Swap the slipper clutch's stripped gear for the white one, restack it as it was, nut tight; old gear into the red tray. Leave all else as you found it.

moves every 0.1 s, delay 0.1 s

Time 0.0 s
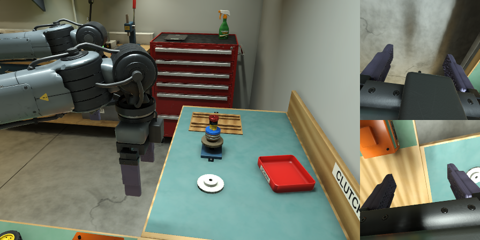C527 R481585357500600500514500599094e399539321 L443586433500600500486500401094e352540432

hold
B500502503
B500505512
B499511525
B499516537
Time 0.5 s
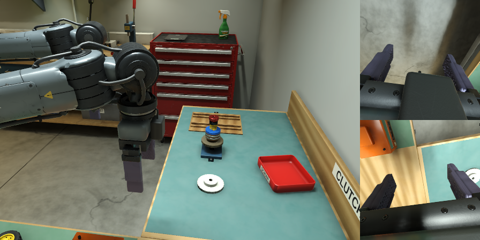C527 R482585361500600500511500599094e400539323 L441586436500600500489500401094e352540432

B498521547
B498525556
B497528563
B497531569
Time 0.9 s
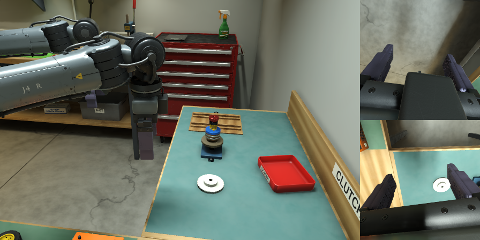C527 R482585390500600500495500600094e407539337 L430586457500600500504500400094e343540438

B497532573
B497533574
B496533574
B496531571
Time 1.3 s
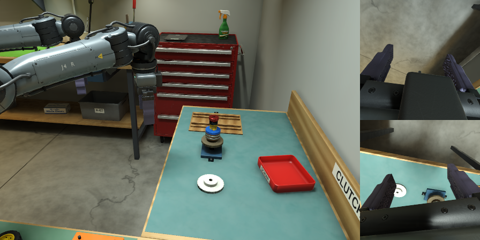C527 R475585430500600500473500596094e413539361 L409586484500600500527500404094e329540446

B497529567
B498527561
B498523553
B498519542
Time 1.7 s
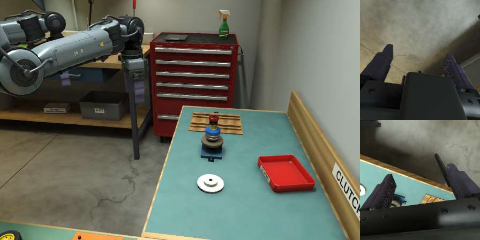C527 R459585467500600500452500588094e414539389 L383586505500600500547500412094e311540450

B499514532
B500509520
B500504509
B502501507
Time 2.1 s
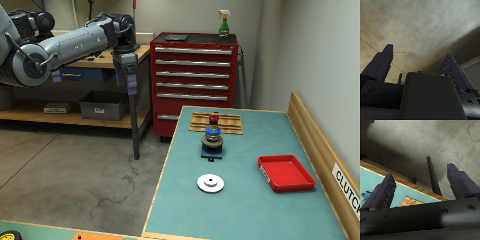C527 R453585477500600500447500584094e413539396 L374586510500600500553500415094e306540450

B506502515
B511505527
B515508540
B518510550
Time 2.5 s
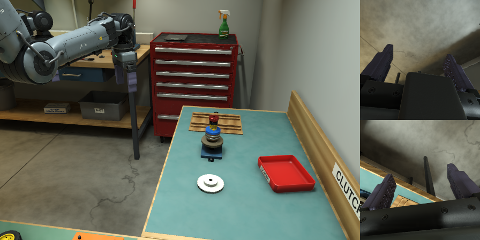C527 R450585489500600500440500580094e417539405 L369586515500600500560500420094e306540451

B521511559
B524512566
B526514571
B527515573
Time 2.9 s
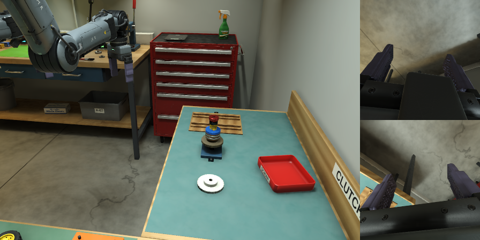C527 R441585512500600500427500568094e421539421 L356586525500600500573500431094e305540450

B527515574
B526515573
B525514571
B524513566
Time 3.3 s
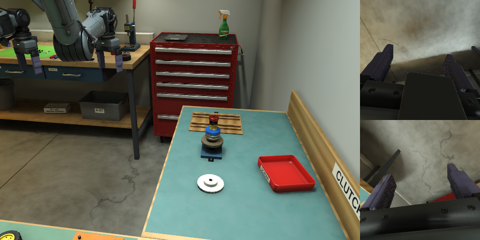C527 R422585542500600500413500550094e424539448 L337586534500600500586500450094e304540450

B522511559
B519509551
B515508541
B511506529
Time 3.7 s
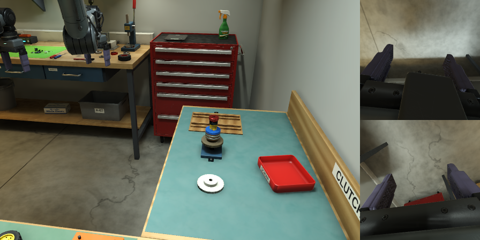C527 R401585562500600500405500533094e421539474 L320586539500600500594500467094e304540450

B506503518
hold
hold
hold
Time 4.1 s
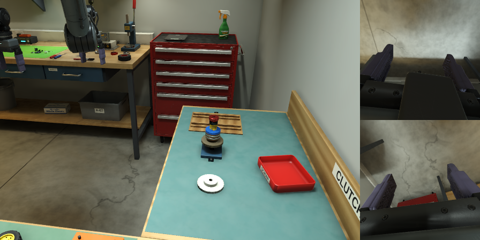C527 R398585564500600500404500530094e420539477 L317586539500600500595500470094e303540449

hold
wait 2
R502500501
R507500503502500498500
R513499505504500496500
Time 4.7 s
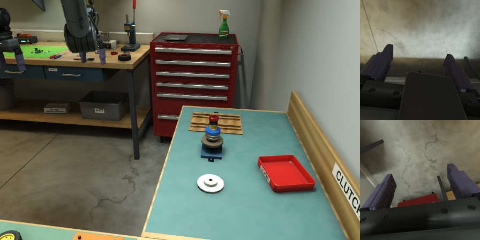C527 R398585565500600500405500530094e420539477 L317586539500600500595500470094e303540449

R520498507505499495500
R525497509507499494500
R530495510509499493500
R534493511510498491500
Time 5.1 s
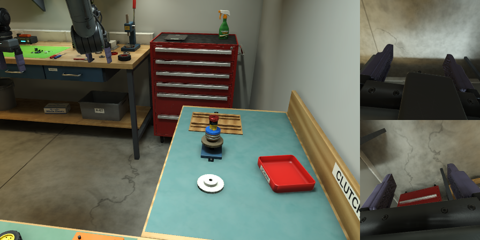C527 R406584568508599508404505529094e427540477 L317586539500600500595500470094e303540449

R538491512511497490500
R540489512512496490500
R540487510512495490500
R539485509512494490500
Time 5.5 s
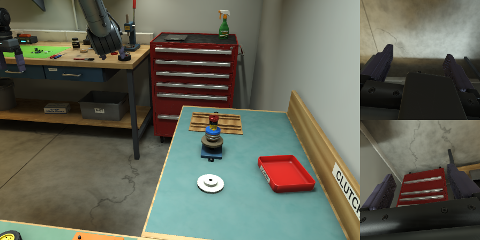C527 R425580573523593528405516526094e446539473 L317586539500600500595500470094e303540449

R538483507512493490500e545489490
R537482503511492490500e548485489
R535483498510491491500e548482487
R531485495509490492500e546479485
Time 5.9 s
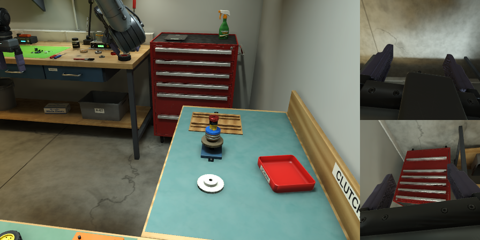C527 R442572575533582546406527519094e467532468 L317586539500600500595500470094e303540449

R529486491507489492500e544476483
R526487486505489493500e542473482
R523490481503489494500e539470481
R522493477501489495500e536467480
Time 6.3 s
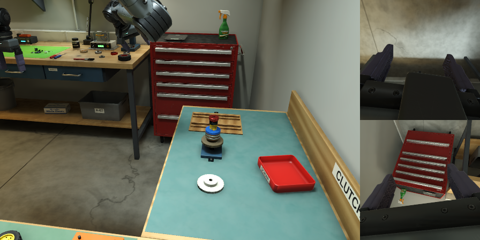C527 R453566571533574559407536508094e482524462 L317586539500600500595500470094e303540449

R520495474499490496500e532467480
R519497471497491497500e527468480
R517499469496492497500e524468480
R516499468495493498500e521468481
